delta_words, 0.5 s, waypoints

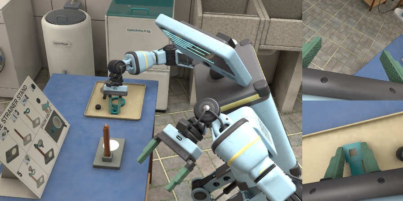R -141 1071 1364, -3 86 -50, -100 1 8, 31. L 34 700 634, -65 56 -51, -62 1 79, 110. Base. Camera 1091, 2 59 80, 100 -3 0

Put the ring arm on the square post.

R up 67 near 6 close 31 L right 0 B500500500
